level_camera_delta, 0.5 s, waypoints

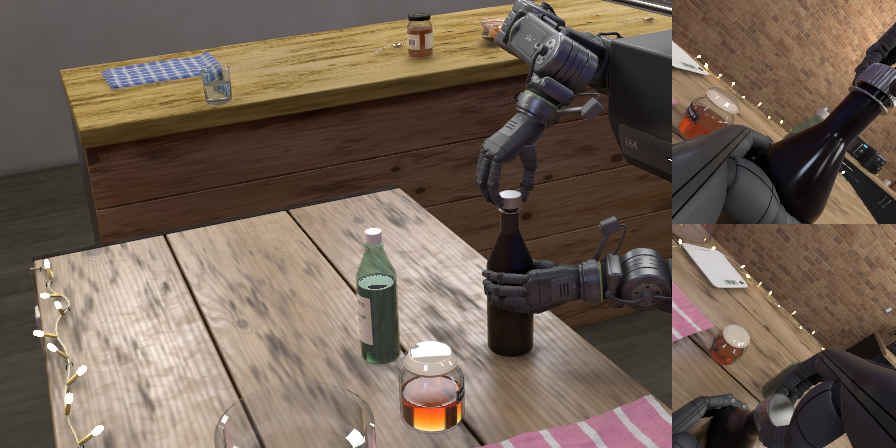R 212 512 1251, 0 100 0, -93 0 -36, 27, tips 14 19 104, 18 59 105, 4 58 105, -10 52 102, -24 54 92. L 202 634 1258, -67 11 74, 74 1 67, 60, tips 14 4 105, 19 -68 106, 4 -69 106, -9 -71 102, -22 -73 92. Camera 761, -3 39 92, 100 7 0

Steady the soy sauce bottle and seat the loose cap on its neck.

R499503500501501500486t501500500i501500500m500499500r500500500l500501500 L499505499501500499485t495465500i498521497m500512497r500505500l499504501
